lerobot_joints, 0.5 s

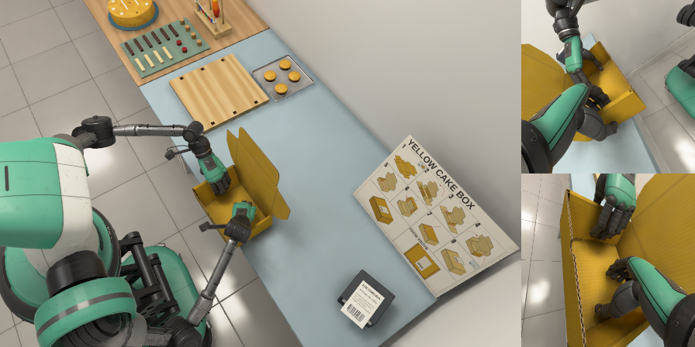R joints 29 17 -28 106 40 -79 -23, 484 -34 777, 1 0 -100, 53 85 0, 63, tips 15 8 125, 22 86 125, 4 86 125, -13 86 122, -28 90 109. L joints 41 45 -38 104 83 -73 -49, 458 123 797, 0 -4 -100, -10 99 -4, 36, tips 16 -26 123, 21 -76 125, 4 -78 125, -12 -75 121, -27 -76 109. Torso joints 209. Base. Camera 330 -482 1965, 22 43 -88, 88 -47 -1
{"right_j1.pos": 28.8, "right_j2.pos": 16.9, "right_j3.pos": -28.0, "right_j4.pos": 105.7, "right_j5.pos": 40.0, "right_j6.pos": -79.1, "right_j7.pos": -22.9, "right_grip.pos": 65, "right_thumb_x.pos": 15.0, "right_thumb_y.pos": 8.2, "right_thumb_z.pos": 124.6, "right_index_x.pos": 21.5, "right_index_y.pos": 86.1, "right_index_z.pos": 124.9, "right_middle_x.pos": 4.0, "right_middle_y.pos": 85.6, "right_middle_z.pos": 125.3, "right_ring_x.pos": -12.7, "right_ring_y.pos": 85.6, "right_ring_z.pos": 121.6, "right_little_x.pos": -28.3, "right_little_y.pos": 90.4, "right_little_z.pos": 108.9, "left_j1.pos": 40.6, "left_j2.pos": 44.9, "left_j3.pos": -38.4, "left_j4.pos": 104.0, "left_j5.pos": 82.6, "left_j6.pos": -73.5, "left_j7.pos": -48.6, "left_grip.pos": 37, "left_thumb_x.pos": 15.6, "left_thumb_y.pos": -26.1, "left_thumb_z.pos": 123.5, "left_index_x.pos": 21.2, "left_index_y.pos": -76.2, "left_index_z.pos": 124.9, "left_middle_x.pos": 3.6, "left_middle_y.pos": -77.7, "left_middle_z.pos": 124.8, "left_ring_x.pos": -12.4, "left_ring_y.pos": -74.7, "left_ring_z.pos": 121.3, "left_little_x.pos": -27.0, "left_little_y.pos": -75.7, "left_little_z.pos": 109.1, "t1.pos": 208.8, "forward.pos": 0.0, "left.pos": 0.0, "turn_left.pos": 0.0}

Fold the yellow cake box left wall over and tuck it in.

{"right_j1.pos": 28.1, "right_j2.pos": 17.1, "right_j3.pos": -28.1, "right_j4.pos": 104.5, "right_j5.pos": 40.2, "right_j6.pos": -78.2, "right_j7.pos": -23.8, "right_grip.pos": 64, "right_thumb_x.pos": 16.0, "right_thumb_y.pos": 9.4, "right_thumb_z.pos": 124.4, "right_index_x.pos": 21.5, "right_index_y.pos": 85.9, "right_index_z.pos": 124.9, "right_middle_x.pos": 4.4, "right_middle_y.pos": 86.1, "right_middle_z.pos": 126.5, "right_ring_x.pos": -12.7, "right_ring_y.pos": 85.6, "right_ring_z.pos": 121.7, "right_little_x.pos": -28.1, "right_little_y.pos": 89.8, "right_little_z.pos": 109.2, "left_j1.pos": 41.0, "left_j2.pos": 44.7, "left_j3.pos": -39.3, "left_j4.pos": 103.1, "left_j5.pos": 81.2, "left_j6.pos": -74.1, "left_j7.pos": -48.6, "left_grip.pos": 12, "left_thumb_x.pos": 15.6, "left_thumb_y.pos": -35.1, "left_thumb_z.pos": 122.2, "left_index_x.pos": 21.2, "left_index_y.pos": -68.1, "left_index_z.pos": 124.7, "left_middle_x.pos": 3.7, "left_middle_y.pos": -72.4, "left_middle_z.pos": 124.7, "left_ring_x.pos": -12.4, "left_ring_y.pos": -68.8, "left_ring_z.pos": 120.3, "left_little_x.pos": -27.8, "left_little_y.pos": -72.7, "left_little_z.pos": 109.1, "t1.pos": 208.1, "forward.pos": 0.0, "left.pos": -0.1, "turn_left.pos": 0.0}
